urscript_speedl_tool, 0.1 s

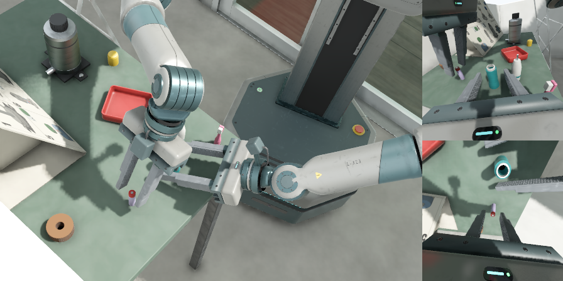R -37 878 417, -26 92 -30, 74 0 -67, 42. L 36 902 505, -88 36 31, 34 0 94, 66. Camera 933, 11 84 52, 99 -13 0

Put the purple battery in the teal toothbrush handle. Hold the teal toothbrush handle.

speedl(in_tool([0.000, 0.000, 0.000, 0.00, 0.00, 0.00]), a=5) # right
rq_move(171) # right
speedl(in_tool([0.000, 0.000, 0.000, 0.00, 0.00, 0.00]), a=5) # left
rq_move(124) # left
